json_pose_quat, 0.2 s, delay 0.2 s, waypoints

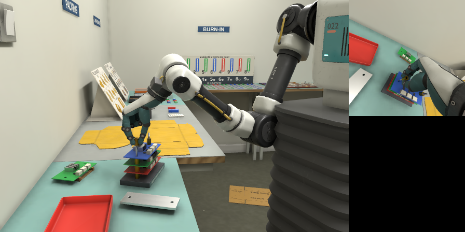R 498 -280 935, 0 0 -100, 77 -63 -1, 5, tips 14 37 125, 25 56 127, 6 57 125, -10 41 60, -22 41 54. Base. Camera 757 500 1190, -42 -88 -22, -90 43 0
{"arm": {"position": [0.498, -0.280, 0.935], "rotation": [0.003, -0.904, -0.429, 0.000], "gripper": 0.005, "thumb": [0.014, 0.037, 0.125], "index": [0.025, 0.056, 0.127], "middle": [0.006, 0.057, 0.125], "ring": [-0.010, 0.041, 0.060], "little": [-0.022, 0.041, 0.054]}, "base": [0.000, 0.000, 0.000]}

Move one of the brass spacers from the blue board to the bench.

{"arm": {"position": [0.515, -0.309, 0.956], "rotation": [0.003, -0.901, -0.434, 0.001], "gripper": 0.000, "thumb": [0.017, 0.044, 0.123], "index": [0.023, 0.050, 0.124], "middle": [0.006, 0.055, 0.124], "ring": [-0.010, 0.042, 0.059], "little": [-0.021, 0.041, 0.054]}}
